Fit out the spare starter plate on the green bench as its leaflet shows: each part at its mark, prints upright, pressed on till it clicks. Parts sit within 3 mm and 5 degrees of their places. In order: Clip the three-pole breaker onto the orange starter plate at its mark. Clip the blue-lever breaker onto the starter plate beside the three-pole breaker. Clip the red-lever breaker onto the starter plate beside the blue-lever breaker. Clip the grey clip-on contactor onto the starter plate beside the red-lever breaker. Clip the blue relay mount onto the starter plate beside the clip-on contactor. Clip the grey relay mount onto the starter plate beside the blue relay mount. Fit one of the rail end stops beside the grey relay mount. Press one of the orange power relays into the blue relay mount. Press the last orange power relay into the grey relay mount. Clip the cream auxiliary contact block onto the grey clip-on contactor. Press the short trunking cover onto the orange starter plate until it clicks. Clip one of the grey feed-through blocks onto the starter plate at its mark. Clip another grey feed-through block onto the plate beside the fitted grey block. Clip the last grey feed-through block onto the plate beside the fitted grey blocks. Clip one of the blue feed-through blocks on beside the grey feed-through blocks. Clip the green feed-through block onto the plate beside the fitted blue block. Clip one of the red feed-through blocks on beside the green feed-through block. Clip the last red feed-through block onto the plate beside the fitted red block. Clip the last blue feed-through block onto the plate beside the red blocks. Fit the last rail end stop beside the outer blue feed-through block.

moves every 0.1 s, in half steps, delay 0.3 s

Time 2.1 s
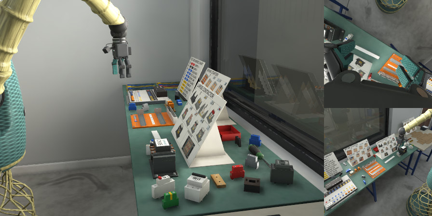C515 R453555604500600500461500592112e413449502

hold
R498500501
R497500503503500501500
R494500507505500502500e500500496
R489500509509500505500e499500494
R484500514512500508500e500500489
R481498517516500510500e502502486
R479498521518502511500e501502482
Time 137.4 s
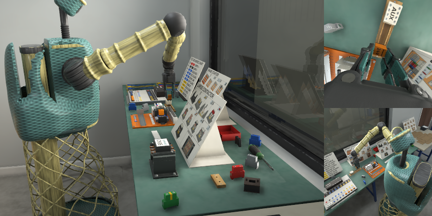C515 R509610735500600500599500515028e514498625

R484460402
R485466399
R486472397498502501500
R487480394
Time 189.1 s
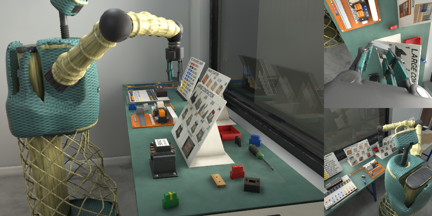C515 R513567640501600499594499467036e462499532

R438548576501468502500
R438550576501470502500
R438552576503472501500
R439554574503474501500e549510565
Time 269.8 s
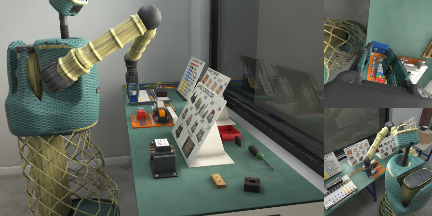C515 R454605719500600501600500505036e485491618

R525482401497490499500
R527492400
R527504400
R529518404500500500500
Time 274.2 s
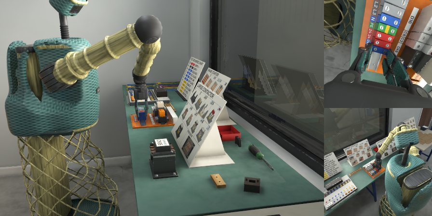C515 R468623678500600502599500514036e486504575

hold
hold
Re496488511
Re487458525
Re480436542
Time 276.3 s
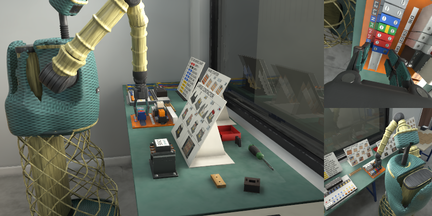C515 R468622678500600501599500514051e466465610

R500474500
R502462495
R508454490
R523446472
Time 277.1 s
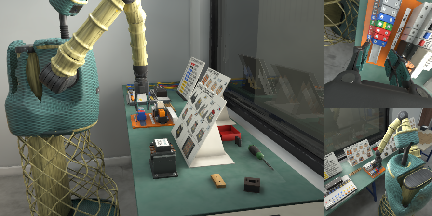C515 R472610674500600501599500514051e460462591

R563436441498530501500
R565438440497538499500
R568440441497544499500
R570442442498550501500
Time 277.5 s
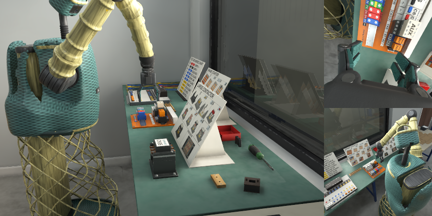C515 R483595661500600502600500505088e451461570

R572446441498554501500e465484481
R575450442497556499500e468480493
R576452444497558499500e476482500
R580454444497558499500e483486506
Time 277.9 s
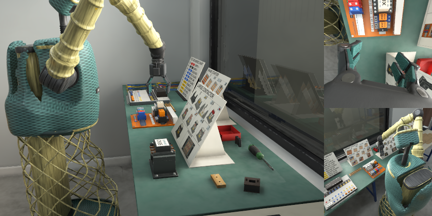C515 R498582647499600502596501471088e443459561

R584458442497558499500e492488510
R584462442497558499500e498492514
R584466444497556499500e505494520
R587470445497554499500e514498520
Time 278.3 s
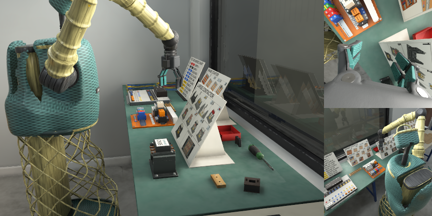C515 R515572634500600501574501433088e439457561

R589474444499550498500e525516502
R590482442499546498500e535532486
R589490440500540500500
R589498440498530501500
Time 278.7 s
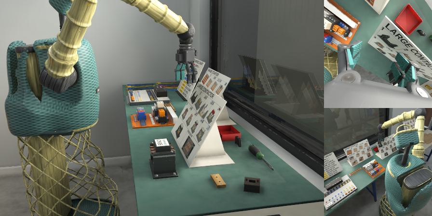C515 R533565622500600500541500409088e442458563

R587506441497518499500
R585520440499508498500
R580532435
R572550437499500498500e549550497
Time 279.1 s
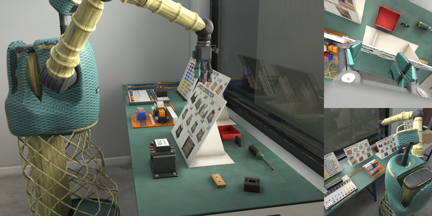C515 R552563608499600500515501401088e451465562

R564564442e548550498
R553578452e546554495
R542588457
R532600464
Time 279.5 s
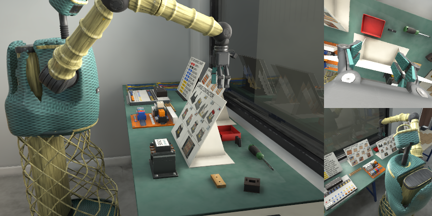C515 R569571594499600501512501401088e462477560

R523604472
R514606483
R510606489e531550501
R506602493
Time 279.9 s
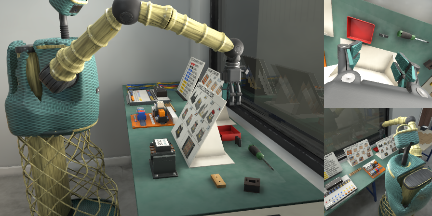C515 R578590585499600500512501401088e471489558

R503590497
R500562500
R498536501
R499516503
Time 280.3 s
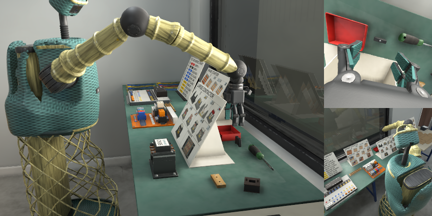C515 R580612582499600500513500401088e477500558

hold
hold
hold
hold
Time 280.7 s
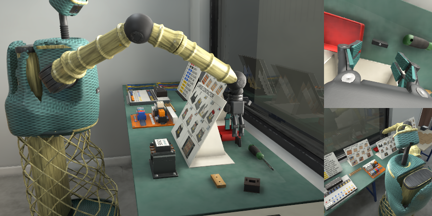C515 R580620582500600500513500401088e478503558

hold
R498498501
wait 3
R501510502500500500477
R501522502
R503532501500498500500
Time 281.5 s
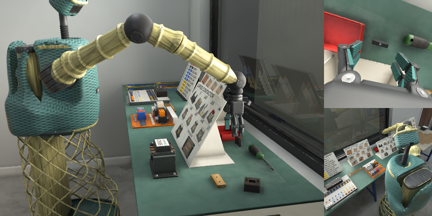C515 R580619582500600500513500401088e478503558

R502534499500498500484
R500528500
R500518500500500500480
R499508503e503500507
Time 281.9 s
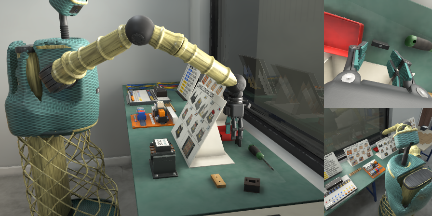C515 R580626582500600500514500401056e480506558

R499504503
hold
hold
R500492500
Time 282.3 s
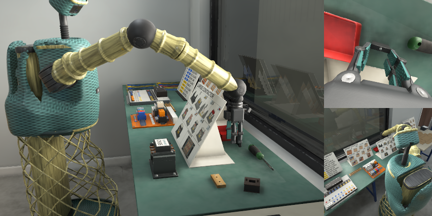C515 R580628582500600500514500401047e481507559

R500476500
R499448503
R497422503
R494404507
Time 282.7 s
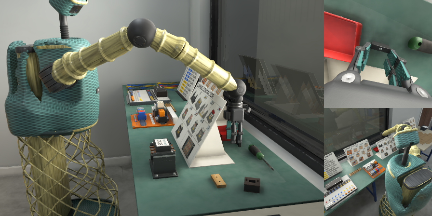C515 R580627582500600500514500401046e480506558

R491396513e469442505
R485394520e468438508
R481396526e466440507
R476398530e464442508
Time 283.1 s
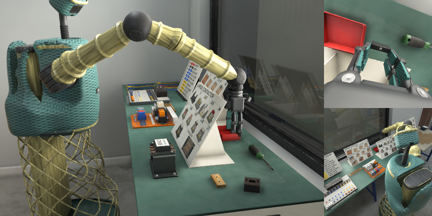C515 R579610583500600500514500401046e474496558

R472402535e463444510
R468406541
R462410546
R455414551
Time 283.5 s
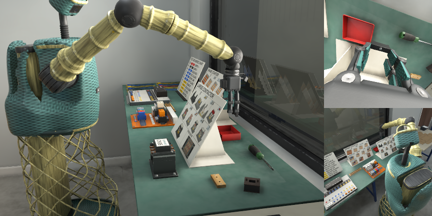C515 R575587589500600500514500401046e467483560

R449420552
R441428555e452444515
R434438558
R425452562
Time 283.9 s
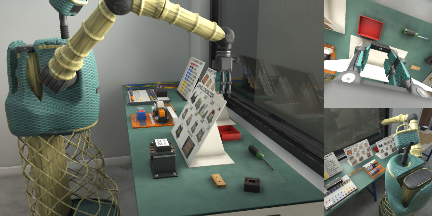C515 R566568599500600500514500401046e457471562

R418468561500498500500
R415490558500490500500
R411508556501480502500e459474497
R411526551501468502500e469484490
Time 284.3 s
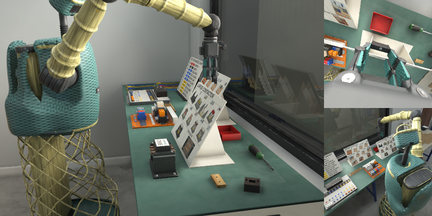C515 R551556612500600500514500401046e446460564

R412540549501460502500
R415550545501454502500
R419558545501450502500
R424562545501448502500
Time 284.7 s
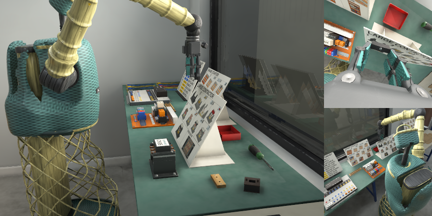C515 R532559623501600500532499405046e438456562

R427564546501444502500e514516487
R427564546503442501500e519518494
R427566546503442501500
R430566549501444502500
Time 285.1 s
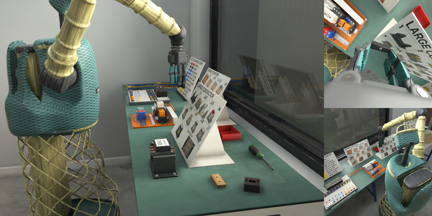C515 R515572633500600499565499424046e440458559

R433566550501444502500
R432566553500446500500
R432564553502448499500
R434564554503452501500
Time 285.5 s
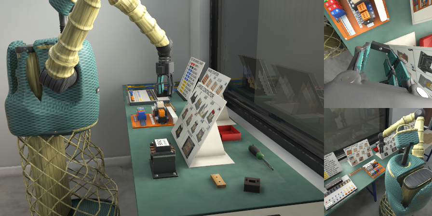C515 R500586644500600499591500458046e447462561

R435564556501456502500e549516555
R436566558501460502500e548512573
R439564560500468500500
R444560556502482499500
